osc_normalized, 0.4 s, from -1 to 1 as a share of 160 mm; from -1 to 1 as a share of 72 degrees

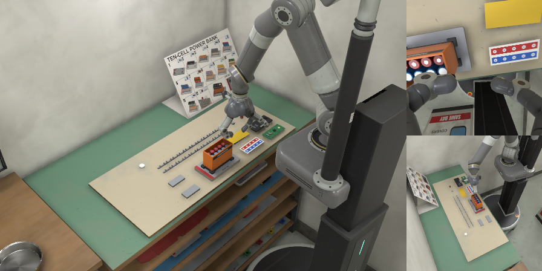R 425 84 132, 1 1 -100, -11 -99 -1, 44, tips 0 -35 157, 30 124 157, 0 32 160, -30 125 157. Base. Camera -597 1073 1278, 61 -48 -63, -63 -78 0

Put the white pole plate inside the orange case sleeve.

[-0.007, -0.274, -0.131, 0.002, 0.007, -0.512, 0.42, 0.000, 0.000, 0.000, 0.000, 0.000, 0.000, 0.000, 0.000, 0.000, 0.000, 0.000, 0.000, 0.000, 0.000, 0.000]
